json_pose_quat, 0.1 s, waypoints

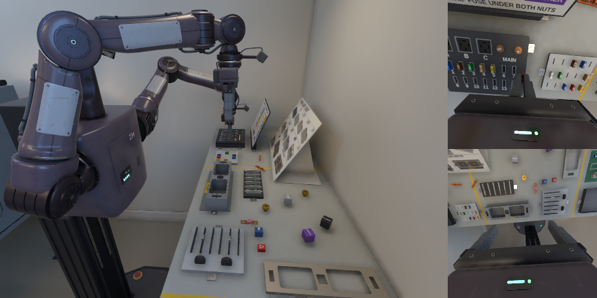R 437 79 355, 0 0 -100, 0 -100 0, 110. L 403 576 77, 0 -1 -100, 1 -100 1, 4. Base. Camera 480 -571 536, -9 90 -43, 100 9 -2
{"right": {"position": [0.437, 0.079, 0.355], "rotation": [0.001, 1.000, 0.000, -0.001], "gripper": 0.110}, "left": {"position": [0.403, 0.576, 0.077], "rotation": [0.003, 1.000, 0.003, -0.001], "gripper": 0.004}, "base": [0.000, 0.000, 0.000]}

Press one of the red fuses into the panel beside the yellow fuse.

{"left": {"position": [0.405, 0.617, 0.073], "rotation": [-0.005, 1.000, 0.002, 0.000], "gripper": 0.000}}
